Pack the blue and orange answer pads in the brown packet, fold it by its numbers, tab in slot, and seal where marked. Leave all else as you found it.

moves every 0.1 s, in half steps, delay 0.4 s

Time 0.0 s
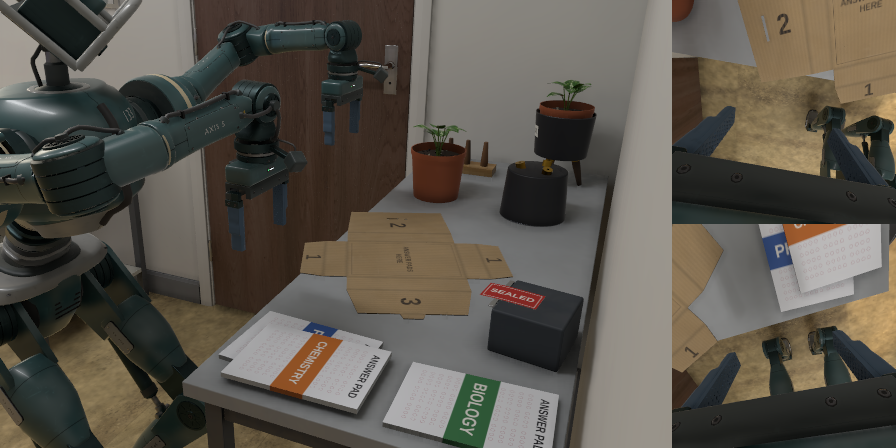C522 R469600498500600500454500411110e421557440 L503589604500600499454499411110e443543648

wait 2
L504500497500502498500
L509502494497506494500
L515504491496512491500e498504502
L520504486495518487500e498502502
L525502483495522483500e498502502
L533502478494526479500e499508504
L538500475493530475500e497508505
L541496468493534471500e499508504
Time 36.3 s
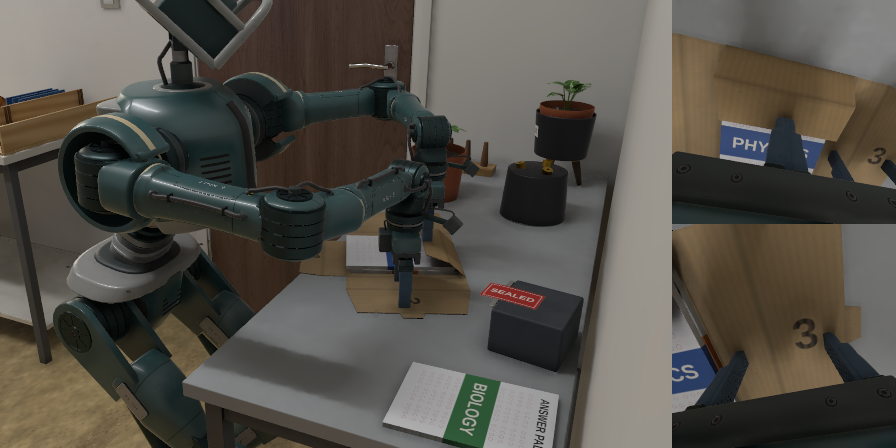C522 R530636516500600501499501400090e485578455 L544627553501600499497499400000e529571627

hold
L510498500e504492497
L522484500e502486491
L550466495
L577460490
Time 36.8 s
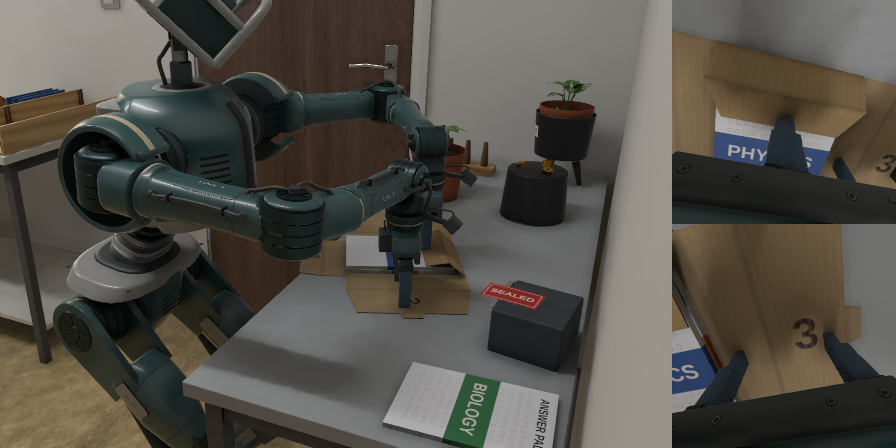C522 R530636516501600501499501400090e485578455 L544631553501600499497499400000e529573627

L603472483
L614494477
L617506474
L615510475
L608514478502500498500
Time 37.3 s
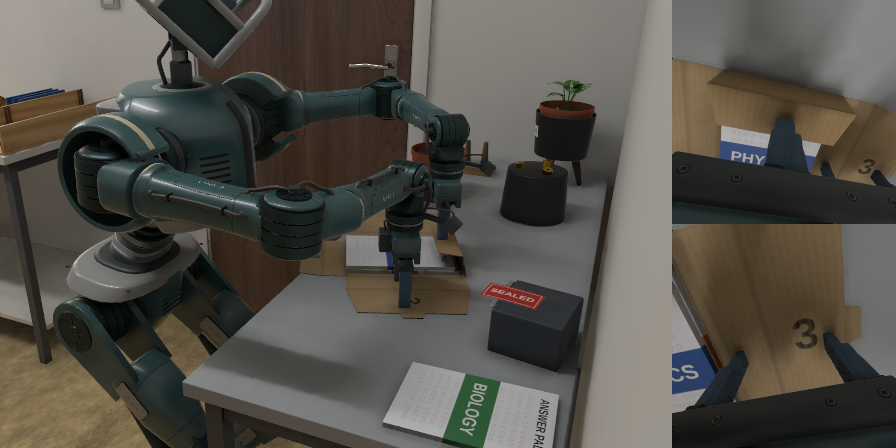C522 R530636516501600501499501400090e485578455 L555624552500600500497500400000e530570624

L592518481
L565526486
L539534493
L520540498
L510542498
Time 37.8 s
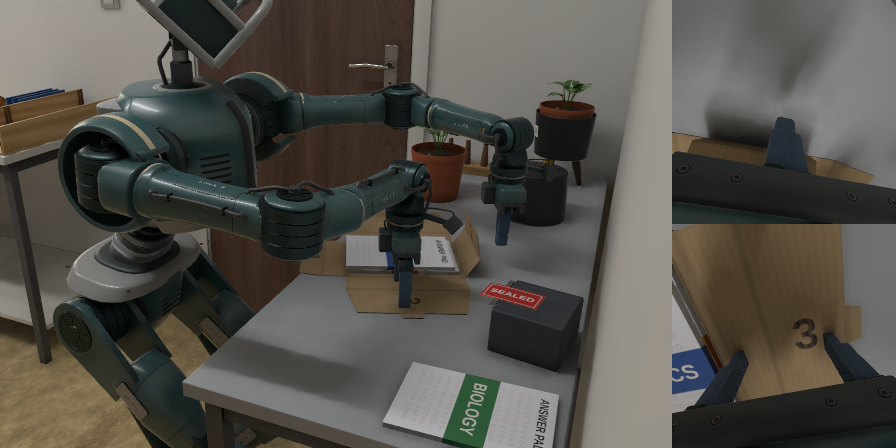C522 R530636516500600501499501400090e485578455 L582626545499600500497500400000e536571607

L506538499
L502532500
L502520500
hold
hold
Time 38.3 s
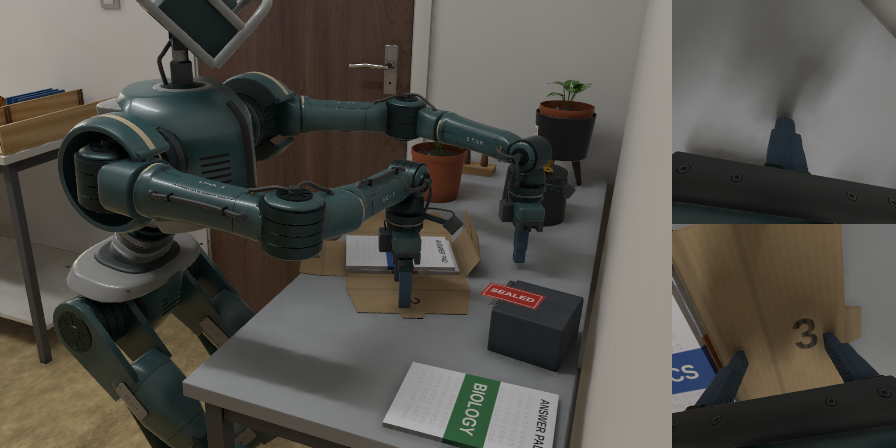C522 R530636516500600501499501400090e485578455 L589635544500600500497500400000e537575598

L498496500
L494482499
L486458499
L474444501
L458442502
L445450502e492470544
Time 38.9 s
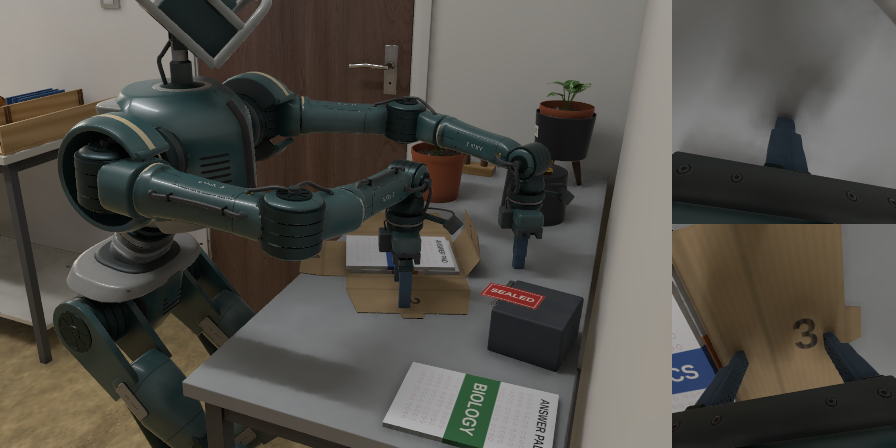C522 R530636516500600501499501400090e485578455 L589637544500600500497500400000e537576598

L438464507e490476547
L435478514e489484549
L435492522
L435498524498500502500
L433506524
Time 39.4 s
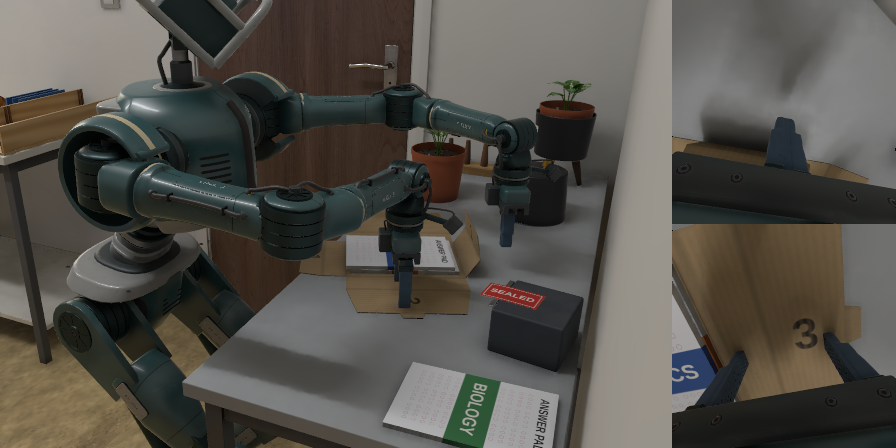C522 R530636516500600501499501400090e485578455 L580624544501600500497500400000e536570605

L433512524
L434518518
L437524512
L442526505
L450526503
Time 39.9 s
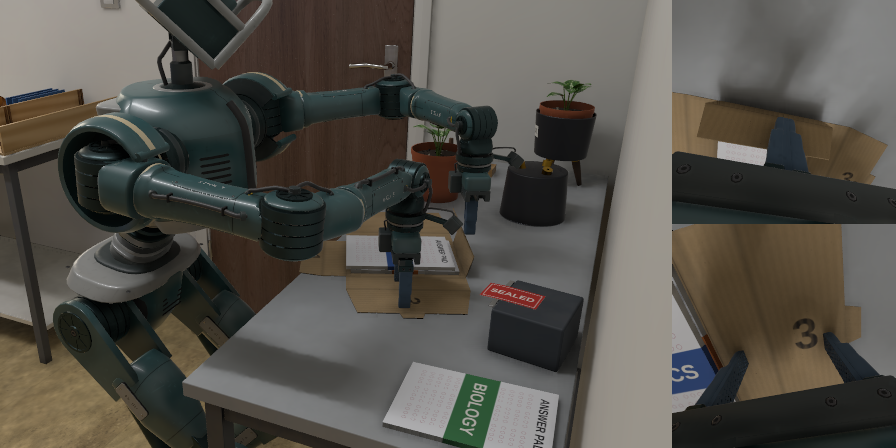C522 R530636516500600501499501400090e485578455 L563621550501600499497499400000e532568619

L465528500
L480528500
L492528499
L500524500
L502518500
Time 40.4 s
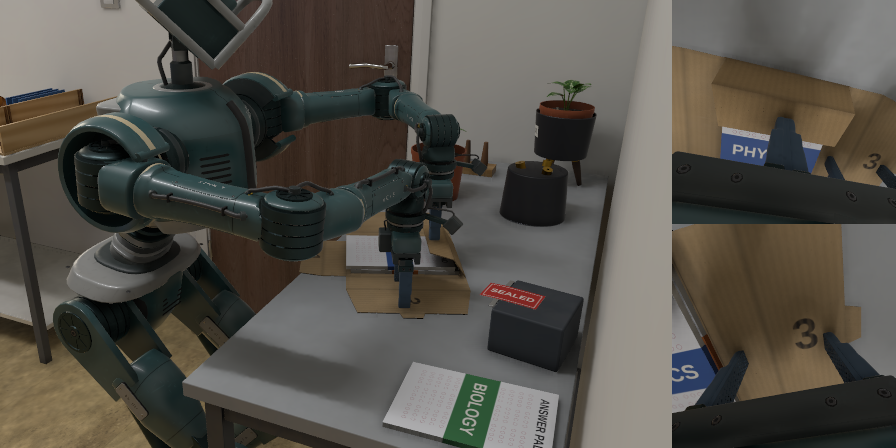C522 R530636516500600501499501400090e485578455 L547626553501600500497500400000e529570626

hold
hold
R502520498 L502510500 B499500500
R504520497 L504510497 B498500500
R505520495 L507510495 B497501500
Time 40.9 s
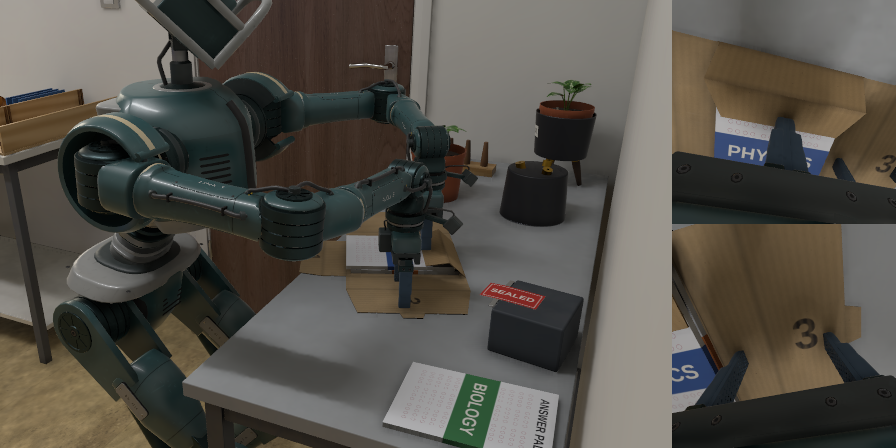C522 R530636516501600501499501400090e485578455 L544631553501600499497499400000e529572627

R507520493 L509510492 B496502500
R510520488 L510510490 B494502500
R512520488 L514510487 B492503499
R516520485 L516510485 B491504499
R515520483498502502500 L517510483 B490504499
R519520480 L519510482e510498478 B489504500
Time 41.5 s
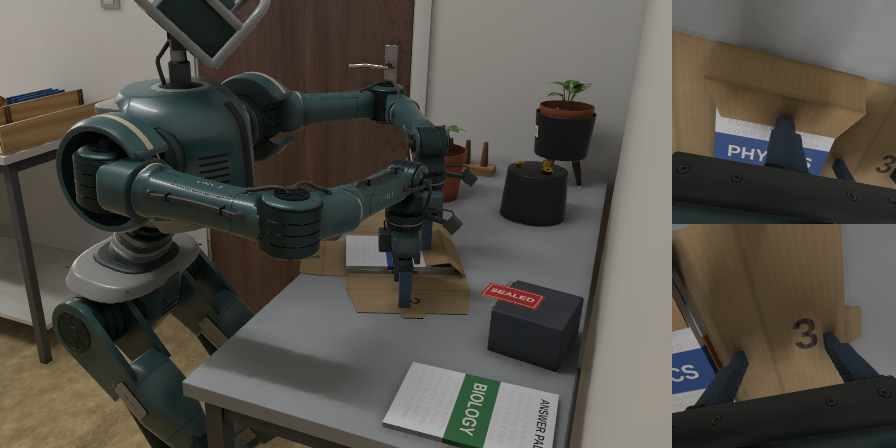C522 R530636516501600501499501400090e484578456 L544631553501600500497500400000e529573626

R520520478 L521510480e510498478 B488505500
R522520476 L522510478e510500476 B487505500
R524520475 L524510477e509502474 B486506499
R524520473 L526510475 B485506499
R526520473 L526510475 B485506499
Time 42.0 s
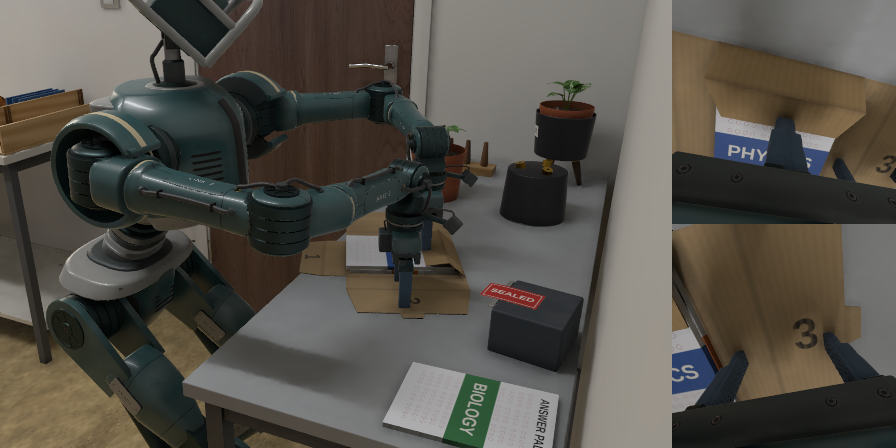C522 R530636516500600501499501400090e480578459 L544631553501600500497500400000e527572626

R525522471 L528510475 B484506500
R525522471 L527510473 B484506500
R525522471 L527510473 B484506499
R525522471 L528510475 B484506499
R525522471 L528510475 B484507499
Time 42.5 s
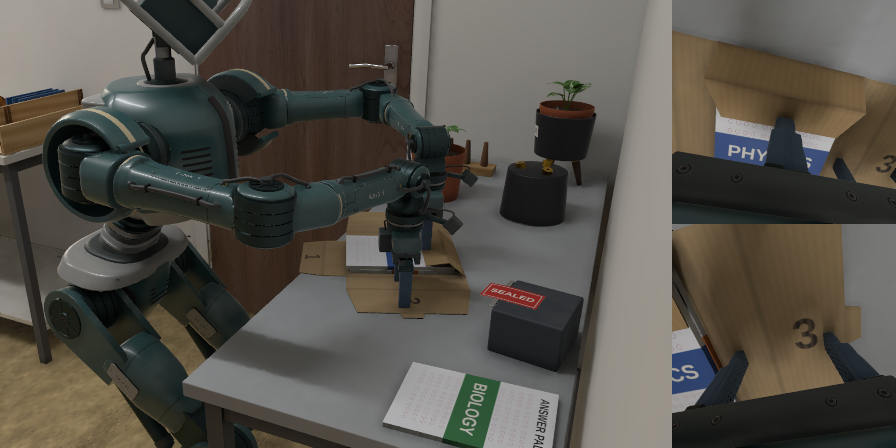C522 R530636516500600501499501400090e475578465 L544631553501600500497500400000e524572625

R523522471 L527510473 B485507500
R523522471 L526510475 B486506500
R522522474 L526510477 B486505500
R522522476 L525510479 B486505499
R520522476 L523510480 B487505499
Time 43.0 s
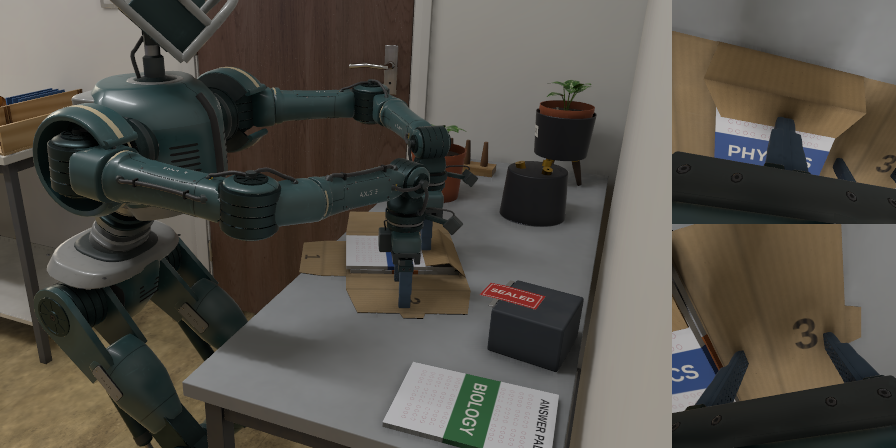C522 R530636516501600501499501400090e468578474 L544631553501600500497500400000e519572623

R518522476 L521510482 B489505499
R514522479 L519510482 B490504500
R512522479 L517510485 B491503500
R511522482 L516510487 B492503500
R507522484498502502500 L512510490 B494503499
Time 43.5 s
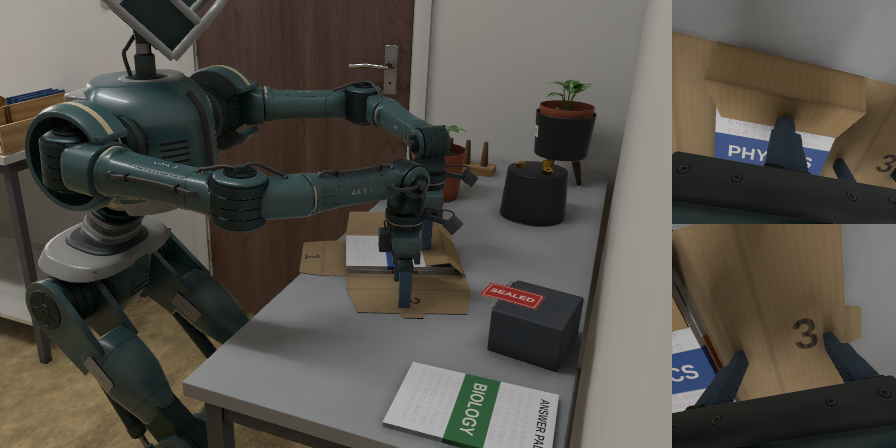C522 R530636516501600501499501400090e464578480 L544631553501600499496499400000e515573622

R506522487 L509510492 B496502500
R504522489 L507510495 B497501500
hold
hold
hold
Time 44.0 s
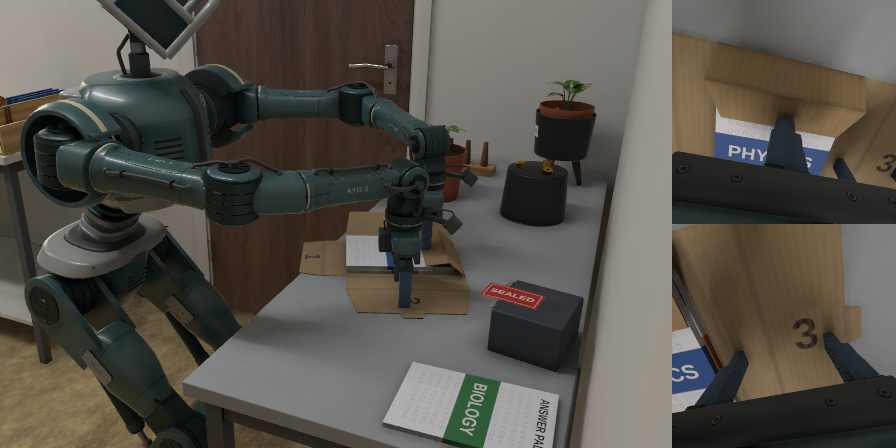C522 R530636517501600501499501400090e461578486 L544631552501600499496499400000e512573621

R502514500500500500500 L504508499
R502524500 L506514499502500502500
R502526498 L514514499
L524514498500500502500
L534512498
L538512499
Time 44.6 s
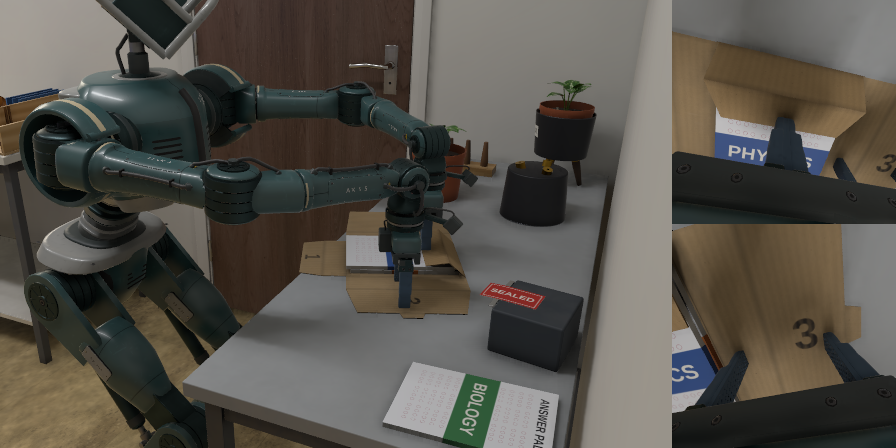C522 R530636517501600501499501400090e461578487 L544631552501600499496499400000e512573621

L540512499
L538512499
L532512498
L524510500
L512500500
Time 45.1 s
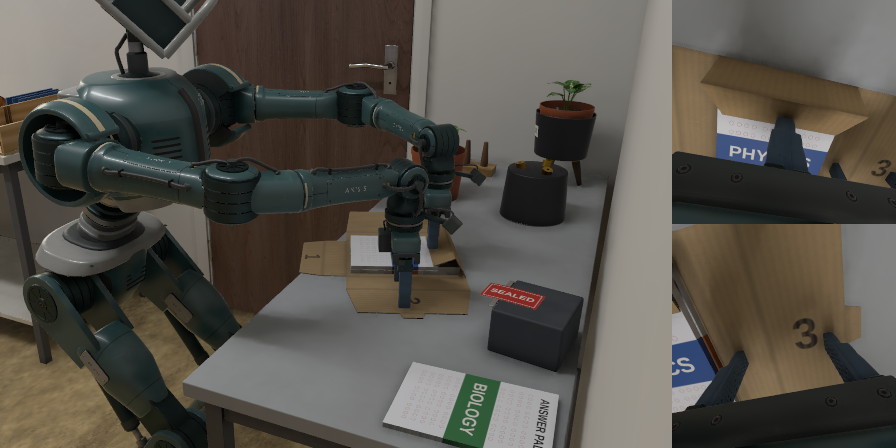C522 R530636517501600501499501400090e461579487 L548630552499600500496500400000e512573617

L498486498
L469470498
L440466495
L413480492
L397498491
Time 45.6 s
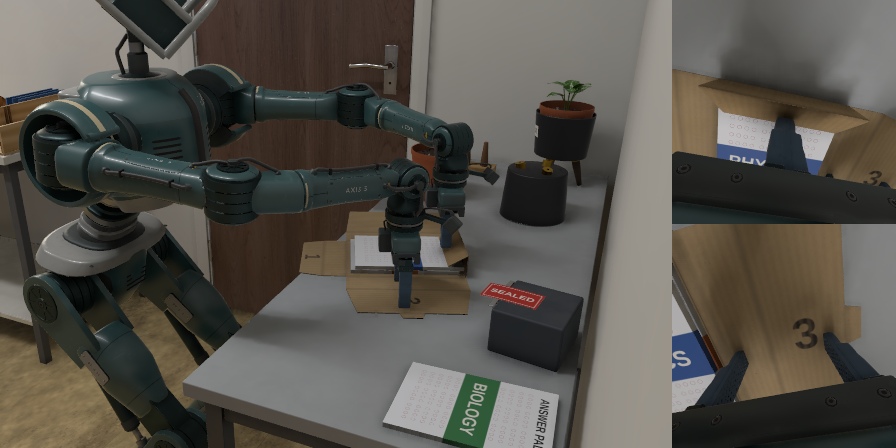C522 R530636517501600501499501400090e461579487 L554630552500600500496500400000e512573614

L386508490
L386508490
L386508490
L386508490
L384508491e501498492
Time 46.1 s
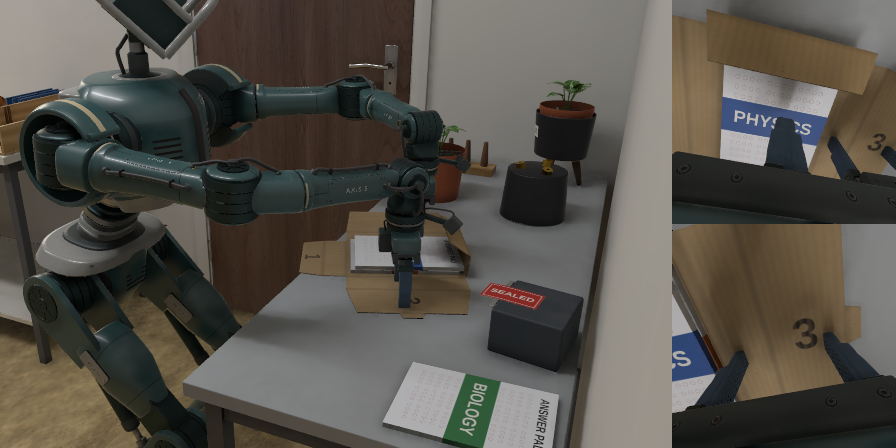C522 R530636517501600501499501400090e461579487 L537624551501600500496500400000e512569622

L384508489499500504500e501496482
L384508489
L389512492
L401528494
L420546496
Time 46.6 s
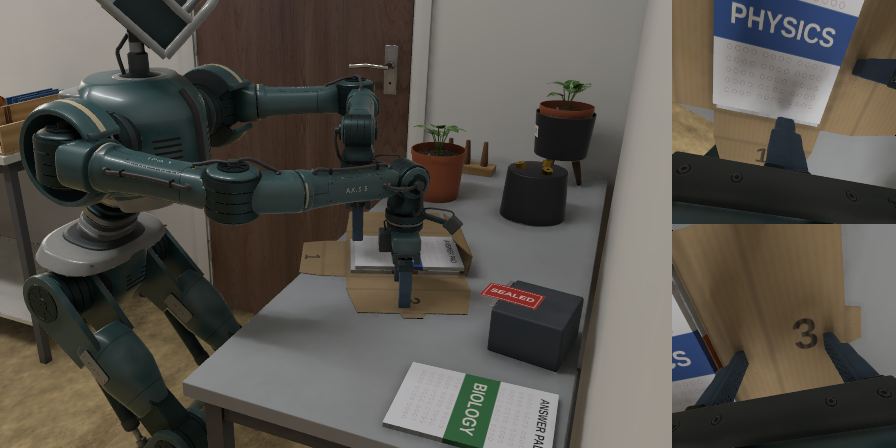C522 R530636517501600501499501400090e461579487 L507625550501600500496500400000e512570624

L449552497
L473546499
L492538499
L500528498
L504516499
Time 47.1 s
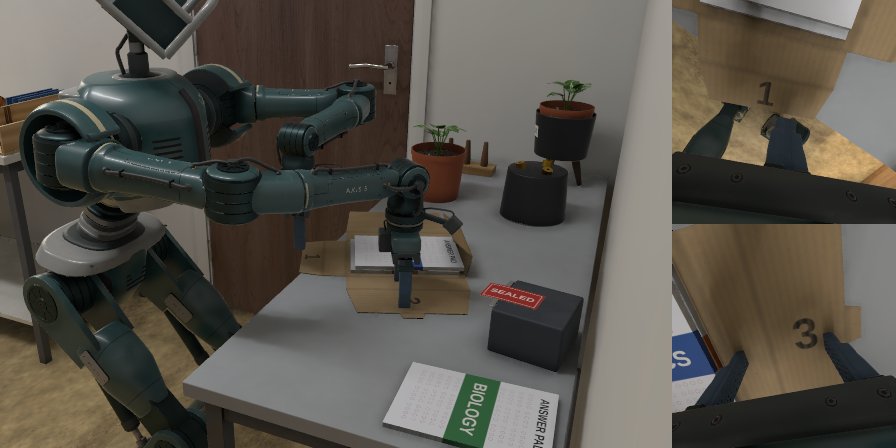C522 R530636517501600501499501400090e461579487 L480630548500600500496500400000e512572616

hold
hold
hold
hold
hold
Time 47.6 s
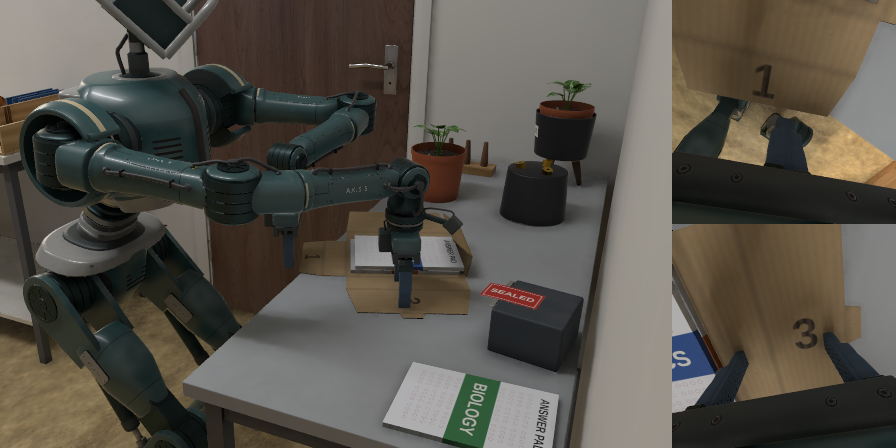C522 R530636517501600501499501400090e461579487 L476639548500600500496500400000e512577614

L504504497
L506504497
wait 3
L518498499
L532492498
L526486499
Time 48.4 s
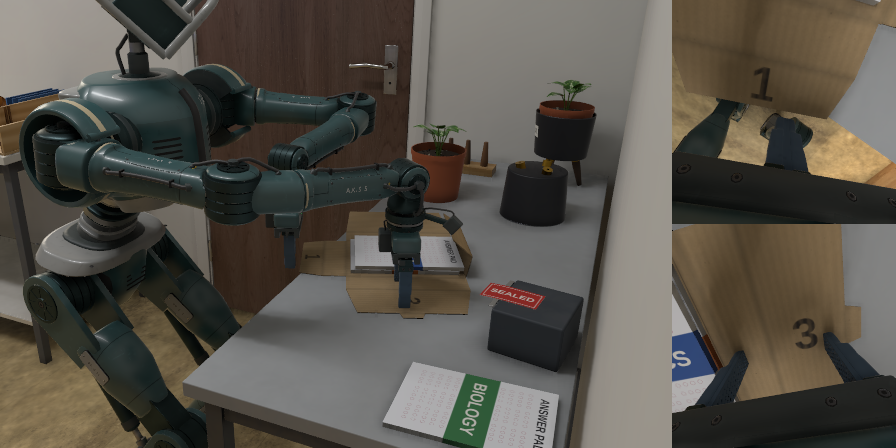C522 R530636517501600501499501400090e461579487 L477639548500600500496500400000e512577614

L514480499
L514472497
L518466497
L522460498
L528456497
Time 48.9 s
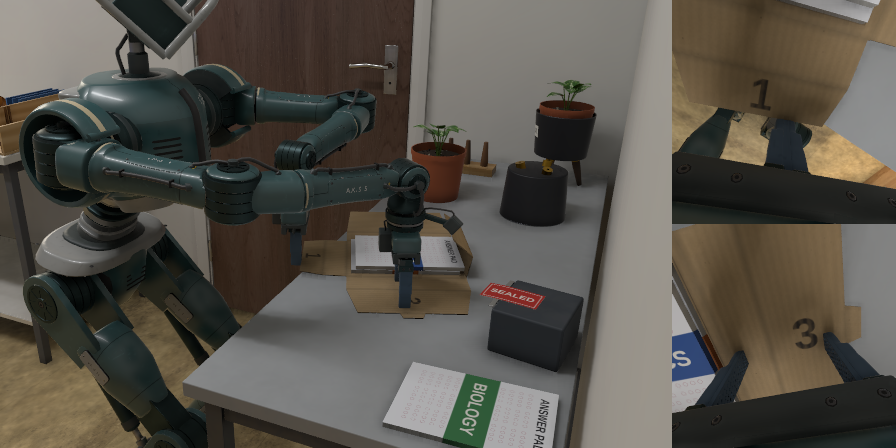C522 R530636516501600501499501400090e461579487 L480637548499600500496500400000e512576616

L536454497
L542454498
L553458502e497468517
L561466509e496474525
L572478517e498492531
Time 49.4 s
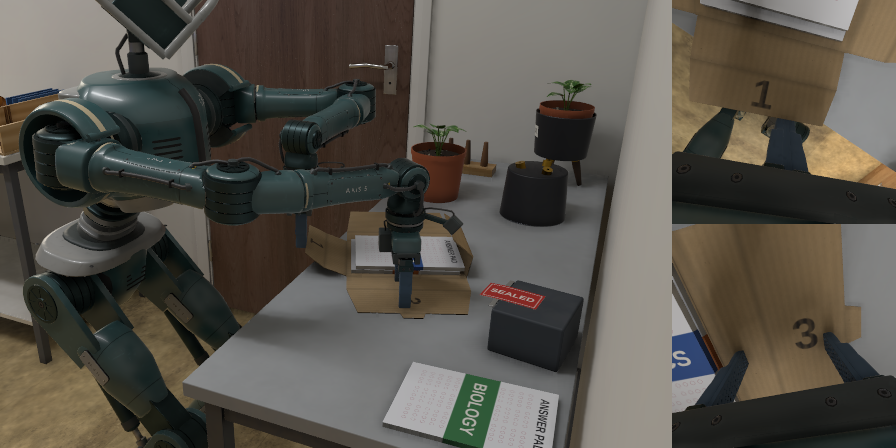C522 R530636516501600501499501400090e461579487 L483627548499600500496500400000e512571617

L580492524e497502539
L584508525
L582520524
L580528514
L574534507502500498500
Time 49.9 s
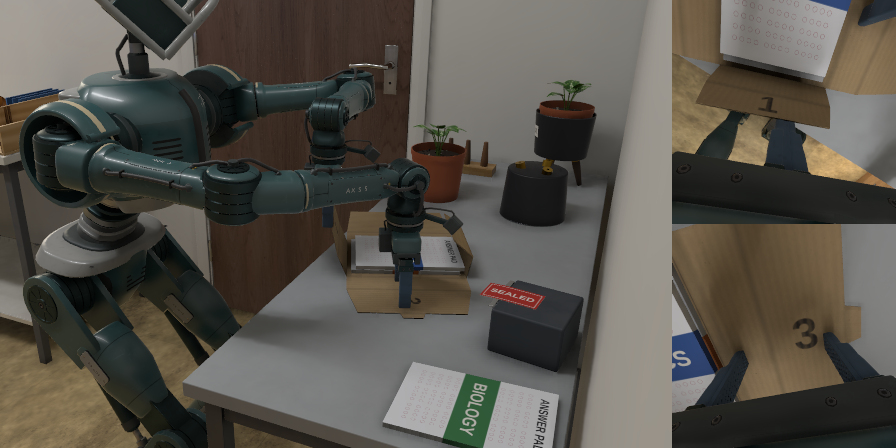C522 R530636516501600501499501400090e461579487 L497617550499600500496500400000e511566623

L567538500
L558538497
L540536499
L516536499
L502534500
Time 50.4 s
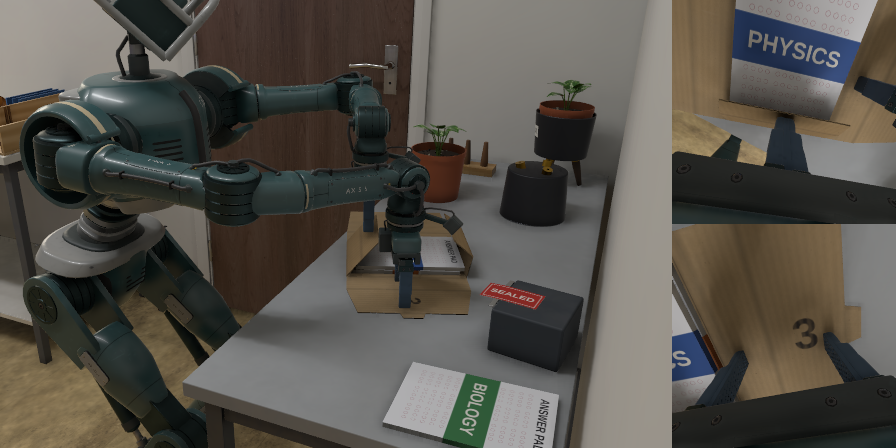C522 R530636516501600501499501400090e461579487 L518624554499600500496500400000e511570628

L500528500
L498520500
hold
hold
hold
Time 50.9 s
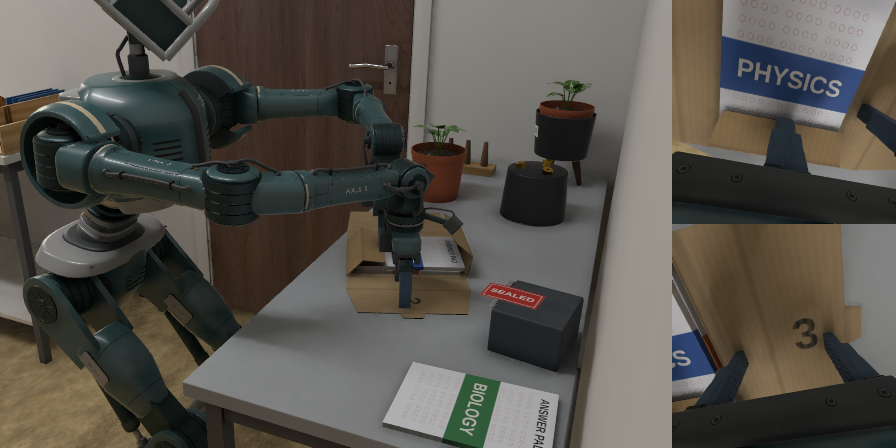C522 R530636516501600501499501400090e461579487 L523631554500600500496500400000e511573628

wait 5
L490510500
L478510500
L465508500
L462508501
L464506501501500504500
L465506500
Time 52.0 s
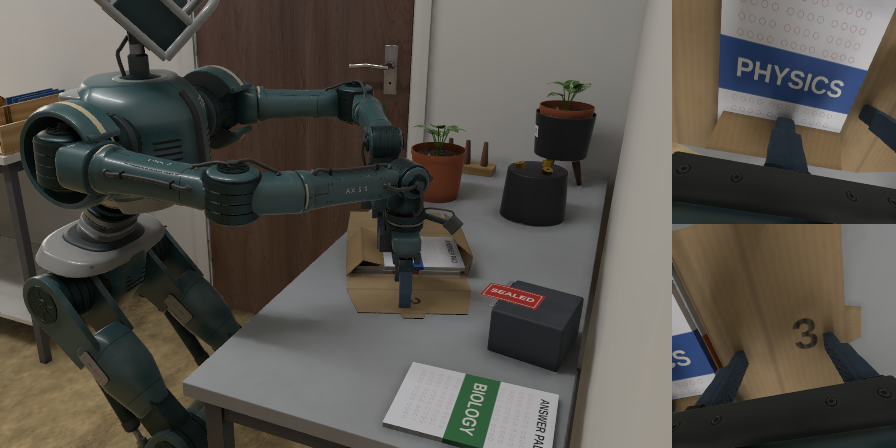C522 R530636516501600501499501400090e461579487 L522631554501600500497500400000e511573628

L469506500
L478504500
L490494500
L502480502
L513468516
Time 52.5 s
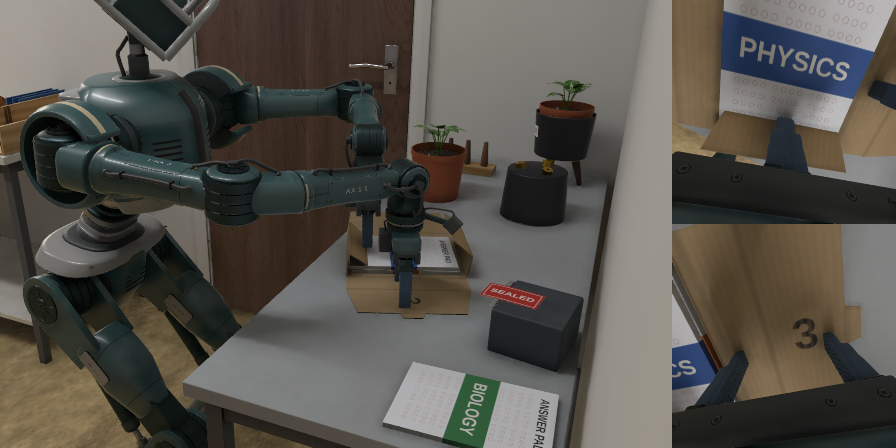C522 R530636516501600501499501400090e461579487 L514630554501600500497500400000e511573629

L519464537
L520476565e485480564
L519496590
L519506604
L518508609
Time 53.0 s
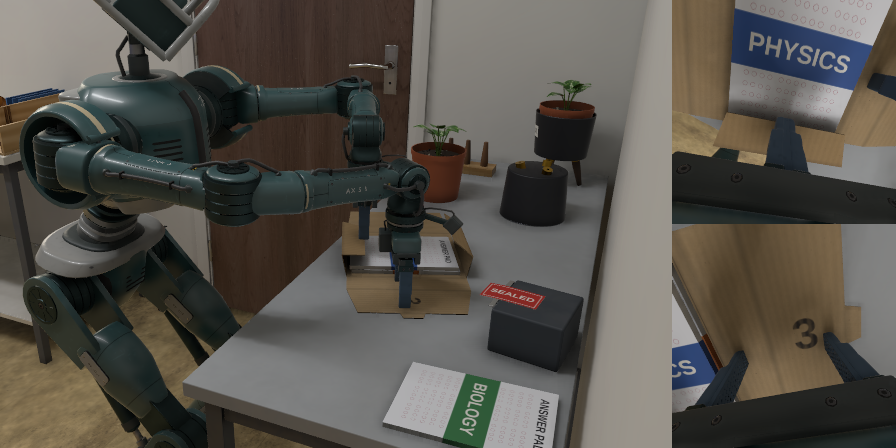C522 R530636516501600501499501400090e461579487 L514624558500600500497500400000e510570633

L518506607
L518508607502500500500
L520508606
L520506606
L518508607
